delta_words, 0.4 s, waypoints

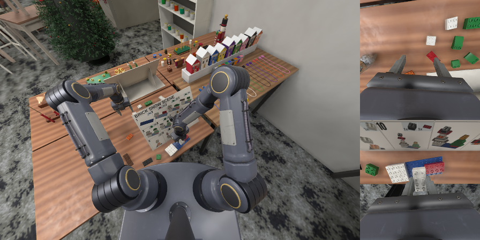R 0 747 312, 0 100 0, 76 0 64, 30. L -396 722 517, 0 100 0, 91 0 41, 74. Base. Head 0 58. Camera 835, 0 85 53, 100 0 0

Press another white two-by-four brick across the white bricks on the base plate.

R left 66 down 14 near 56 ccw 3 close 30 L right 0 B500500500 E500499
